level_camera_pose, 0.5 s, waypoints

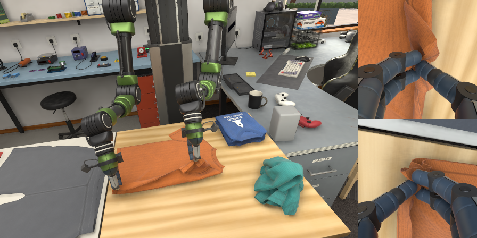R -267 590 494, 0 100 0, -40 0 92, 0, tips 0 -9 145, 12 3 146, -12 4 147. L 21 530 553, 0 100 0, 15 0 -99, 0, tips 0 6 145, 12 -4 147, -12 -3 147. Base. Camera 632, -4 55 84, 100 7 0
R433647373500600500460500592000t500500500i500500500m500500500 L505632388500600500515500401000t500500500i500500500m500500500 B500500500

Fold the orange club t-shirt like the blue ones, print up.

R433649377t500526485i500480489m500478488 L504638398500600500515500401000t500475484i500522487m500522488
